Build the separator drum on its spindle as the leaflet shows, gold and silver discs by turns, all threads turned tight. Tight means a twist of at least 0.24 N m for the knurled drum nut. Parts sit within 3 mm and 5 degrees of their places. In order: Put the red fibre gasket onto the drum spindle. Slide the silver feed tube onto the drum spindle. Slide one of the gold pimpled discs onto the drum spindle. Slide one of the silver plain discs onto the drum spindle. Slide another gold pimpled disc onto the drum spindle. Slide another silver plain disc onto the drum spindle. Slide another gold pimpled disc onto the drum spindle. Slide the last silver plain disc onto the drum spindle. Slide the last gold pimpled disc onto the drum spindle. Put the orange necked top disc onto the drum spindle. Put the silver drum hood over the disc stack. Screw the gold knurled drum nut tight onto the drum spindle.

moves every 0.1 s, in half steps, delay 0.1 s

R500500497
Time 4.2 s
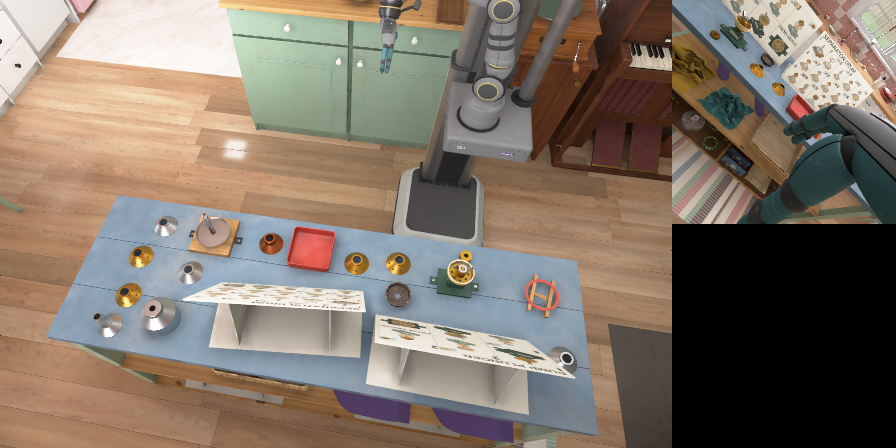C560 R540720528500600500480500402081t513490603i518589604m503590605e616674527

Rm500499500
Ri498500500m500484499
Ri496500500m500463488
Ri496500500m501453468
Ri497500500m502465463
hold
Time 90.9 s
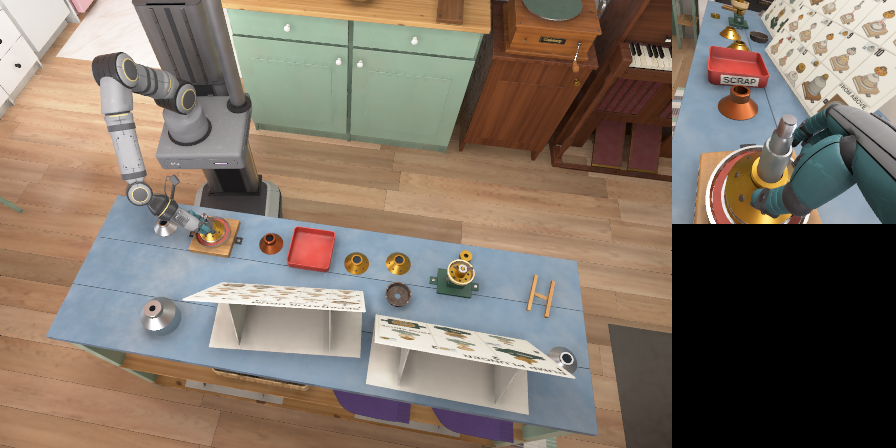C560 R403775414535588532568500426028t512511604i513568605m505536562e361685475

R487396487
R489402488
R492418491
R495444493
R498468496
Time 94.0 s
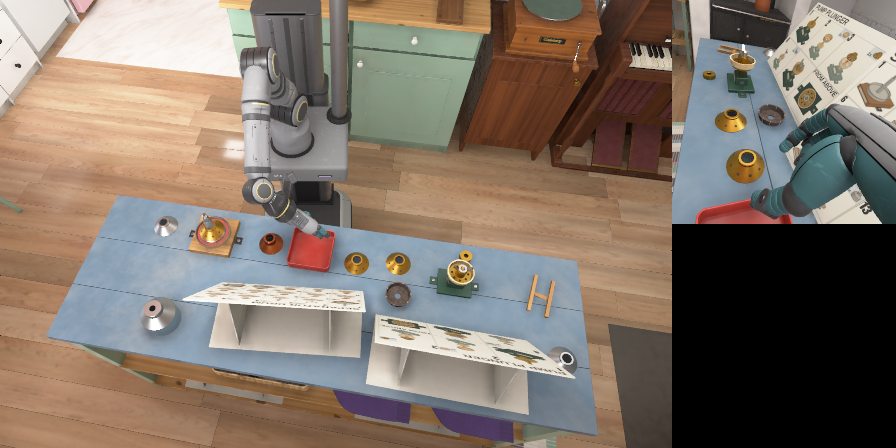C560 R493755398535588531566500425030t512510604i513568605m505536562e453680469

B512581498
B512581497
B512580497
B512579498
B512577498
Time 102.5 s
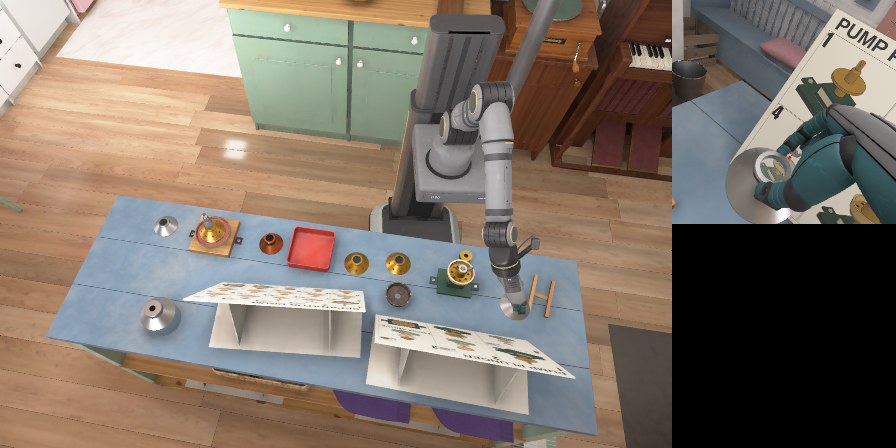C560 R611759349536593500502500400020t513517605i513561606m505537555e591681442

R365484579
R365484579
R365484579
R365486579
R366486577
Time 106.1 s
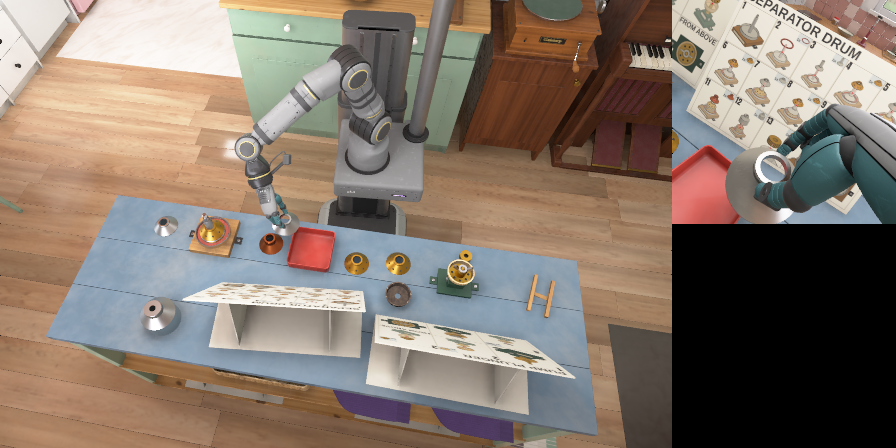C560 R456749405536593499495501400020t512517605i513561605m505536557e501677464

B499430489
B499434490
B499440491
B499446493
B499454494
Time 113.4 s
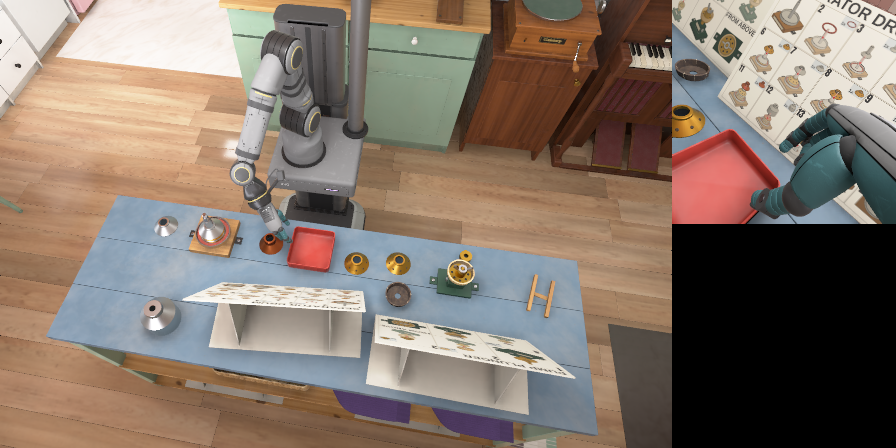C560 R472766401540591510522501402029t512510605i512568605m505536562e468674474

R659540484501480496500
R659540484501478496500
R660540483501480496500
R659540481501480496500
R659540481501480496500
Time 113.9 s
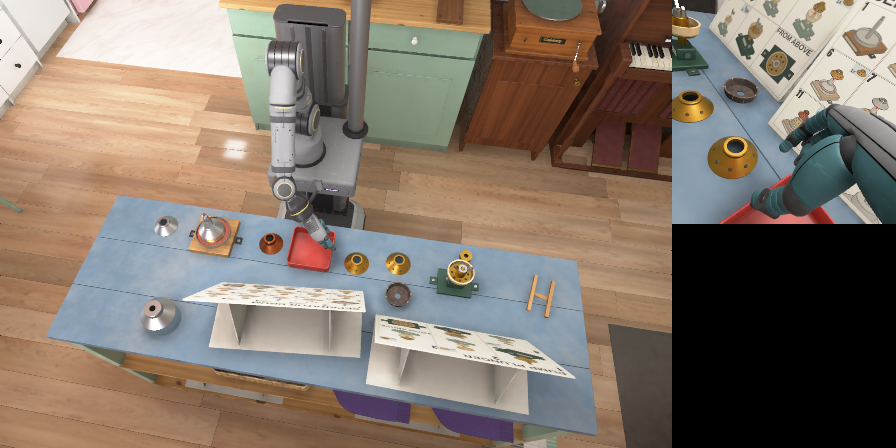C560 R502773398540590516534501406029t512510605i512568605m505536562e470676465

R659540481501480496500
R657538483499480494500
R652536484499480494500
R631532484501484496500
R601524486501488496500
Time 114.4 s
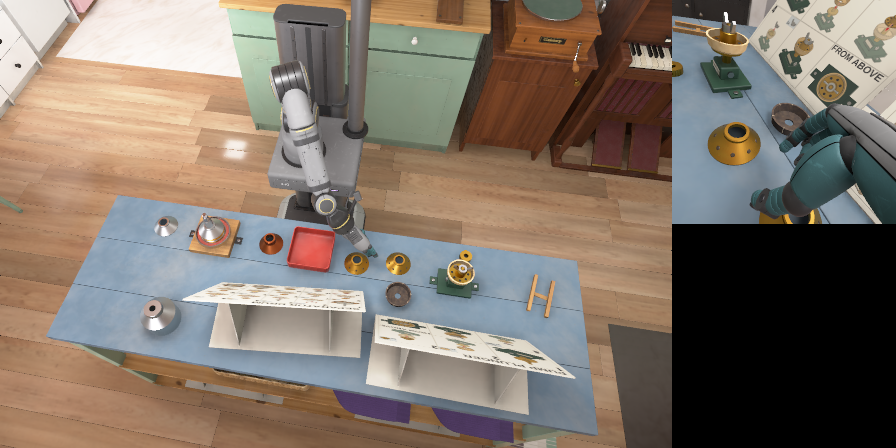C560 R531780396540589522546501411029t512510605i512568605m505536562e474683451

R564516487500492497500
hold
R513502493
R504500495
hold
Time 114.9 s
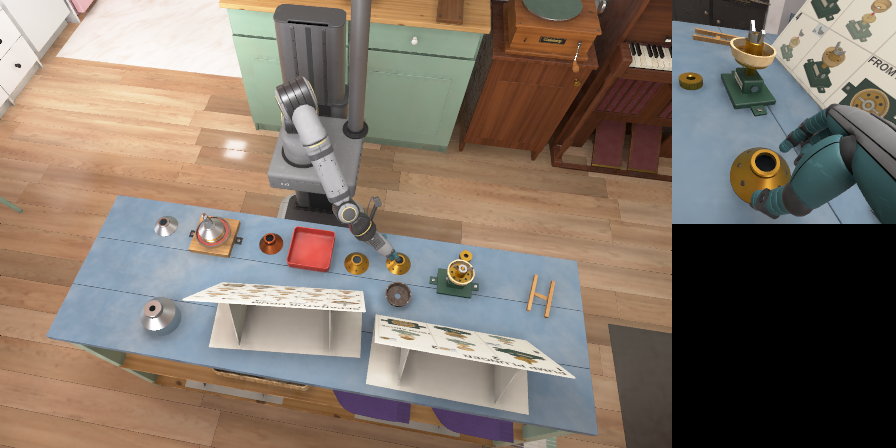C560 R541783395540589524550500414029t512510605i512568605m505536562e476686447

hold
R510512488
R522526479501500498500
R530538475
R529544474
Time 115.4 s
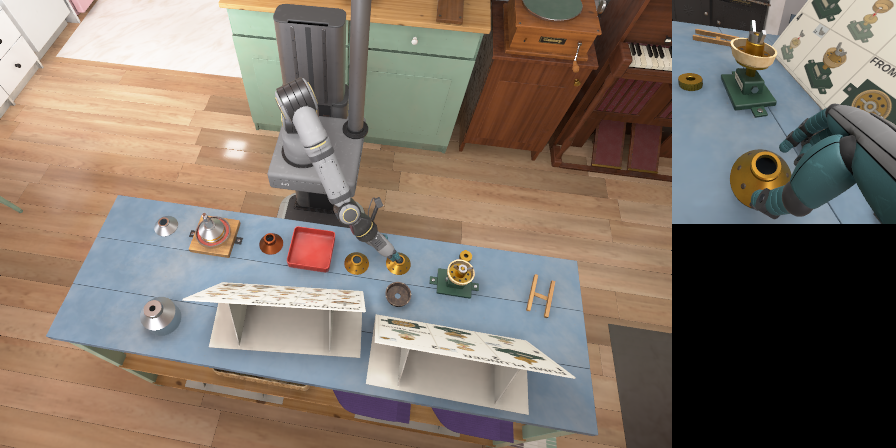C560 R543784394540588524550500414029t512510605i512568605m505536562e477688443

R521542481
R511538486
R505528491
hold
hold
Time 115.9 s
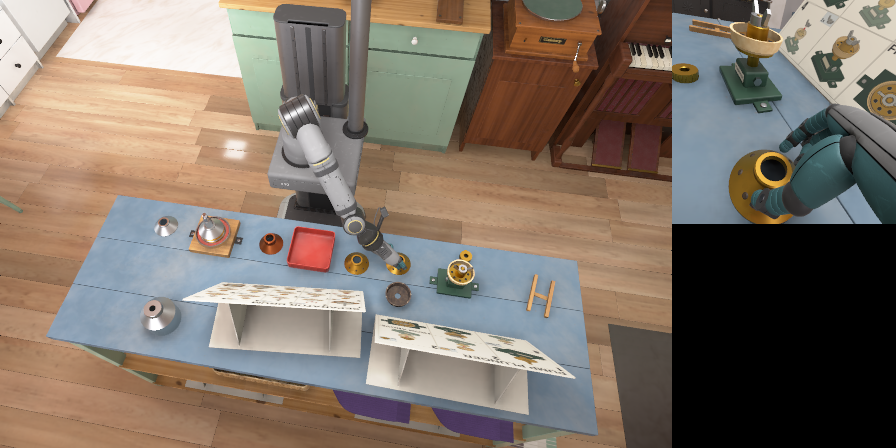C560 R547791392540588524551500414029t512510605i512568605m505536562e478693438

Rt500503500i500497500
Rt500505500i500495500
Ri500495500
Rt500505500i500498500
Rt501503500i501496500
Rt501504499i501495499m500500498
Rt500505499i500493499m500500497
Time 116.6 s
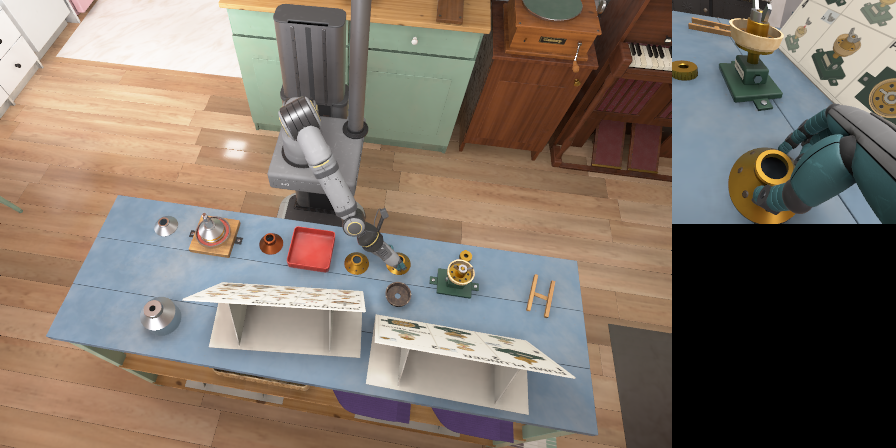C560 R547792392540588524550500414024t513514605i513564605m505536562e478693438

Ri500494499
Rt500505499m500500497
Ri501494499
Rt500506499i501493499m500500497
hold
Rm500500498
R498500496i500493499m500501498
R495488496
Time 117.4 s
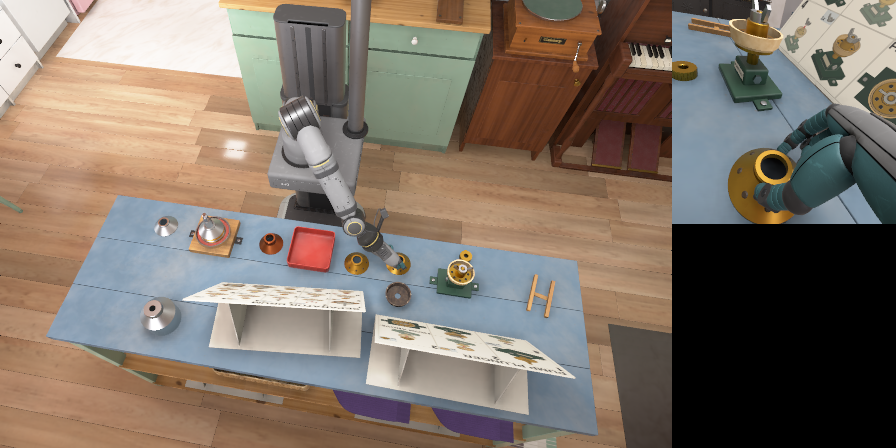C560 R547792391540588524550500414021t513516604i513563605m505537556e478693438

R487474497501502498500
R462460500500506500500
R431450503501512498500t500504500i500497500
R400444507500518500500m500500501
R377440509500522500500
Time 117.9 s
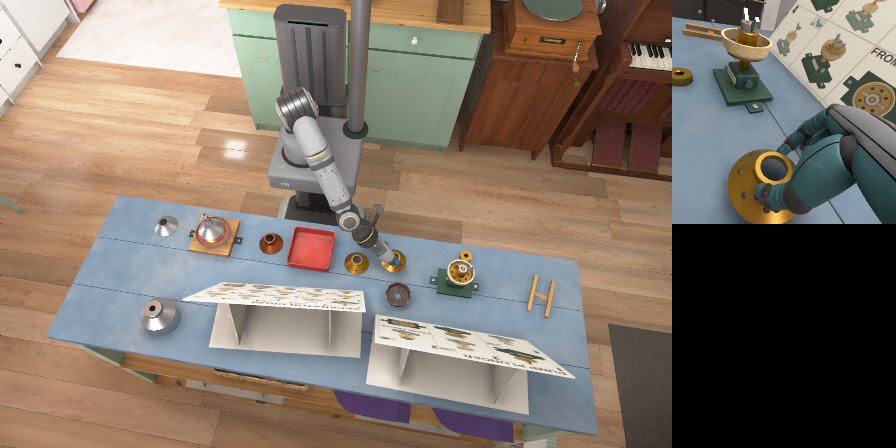C560 R539785392542588522546500411021t513516604i513562605m505537555e475687444

R365438512500522500500t500503500m500499502
R359436512503524500500
R356436513503524500500t500505499i501494499m500500501
R355436514503524500500t500507499
R355436514502524501500i501493499m500501499
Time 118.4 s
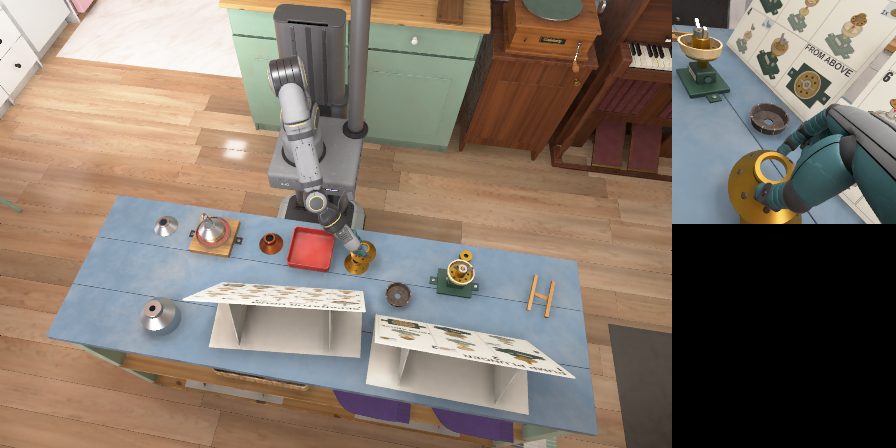C560 R514773394545588515532500405020t513516604i513561605m505537557e470677462

R355438514502524501500t500507499m500500498
R354440516502524501500m500500498
R354442516501524498500
R351448519501524498500t501507499
R350456523503526500500
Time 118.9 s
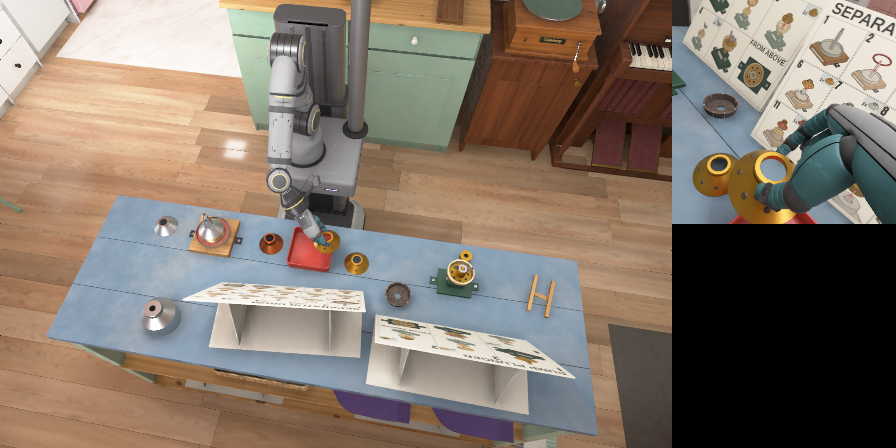C560 R488761397547588508517500401020t512517604i513561605m505537555e471674476

R347466528502526501500
R347472531502526501500
R344478534502524501500
R346482535502524501500
R345484537502524501500
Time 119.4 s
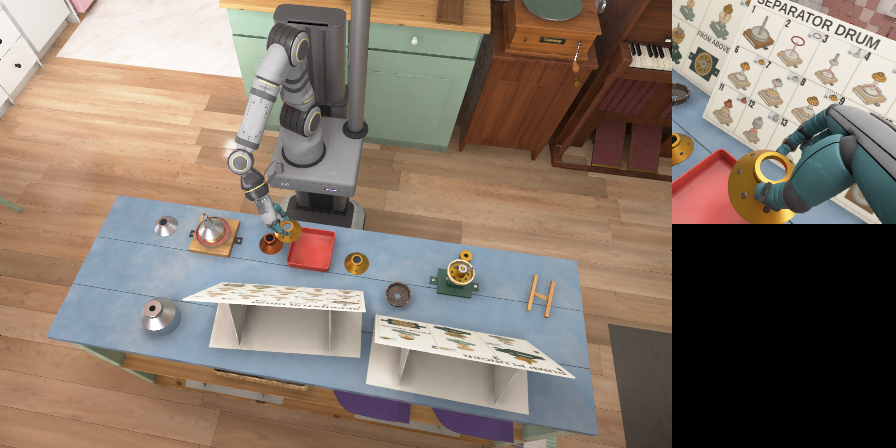C560 R463756402547588501502500400020t513517604i513561605m505537555e470673481

R345486537500524500500
R346486535500524500500
R346484535500524500500t500506499i500494499
R346484535502526501500t500505499i500495499
R346486538502526501500i500496499m500500501
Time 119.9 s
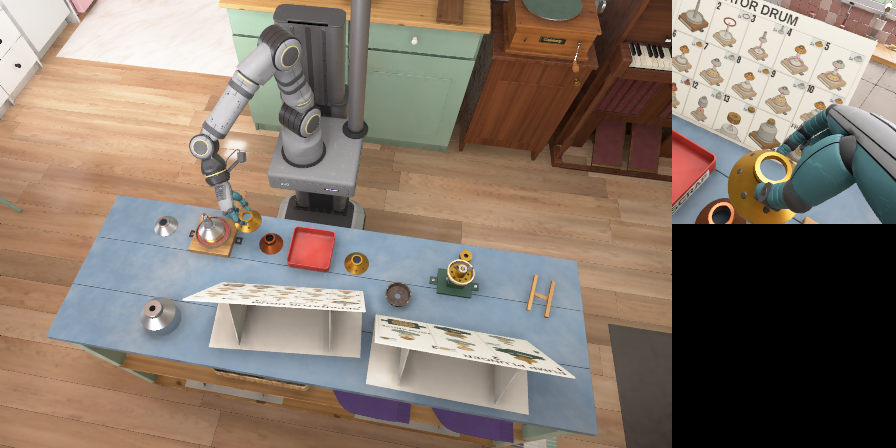C560 R432752409547588493486500401020t513517604i512561605m505537555e464674478

R350490536502526501500t500504500
R357500534502524501500m500500502
R382520526502518501500
R411542518500514500500t501506499
R446556510i501495500
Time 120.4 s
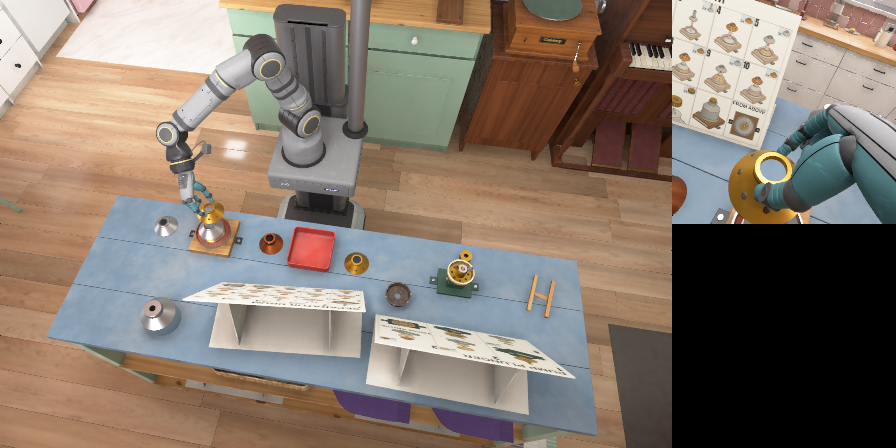C560 R408752414546588488473501404020t513516605i512561605m505537557e456676473

R471560505t500507499i501494500m500500499
R489546501t500507499i501492499
R496530499t500505499i501494499
Rt500504499i500495499
Rm500500501
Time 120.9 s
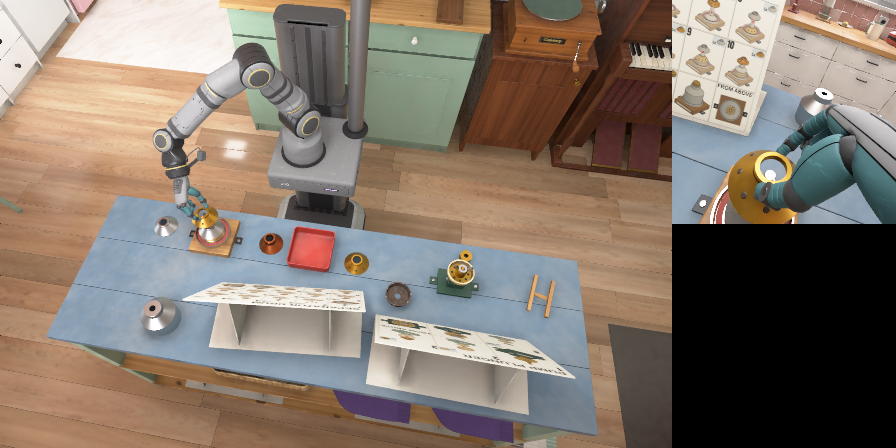C560 R403760416545588486470500405020t513516604i513561606m505537556e449680469

Ri500496499
hold
R500506497
R501518498
R501532498
R501544498
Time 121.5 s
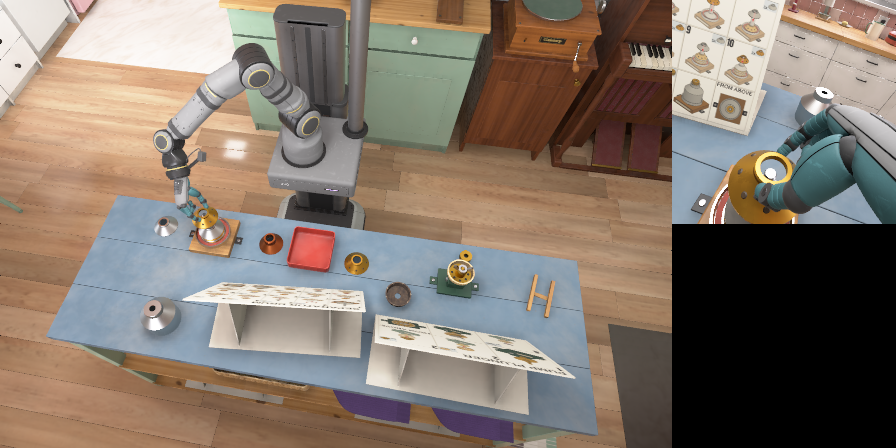C560 R403761416545588486470500405020t513516604i512561605m505537557e449680468

R500548497
R500546497
R498542499
R498542499
R500544500
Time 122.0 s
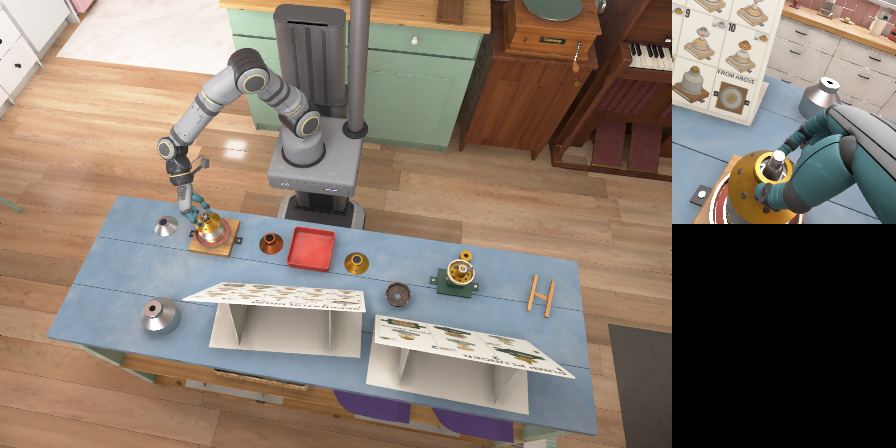C560 R403768415545588486470500405020t513516604i512561605m505537557e446682467

R500542497
R500536497
R500524497
hold
hold
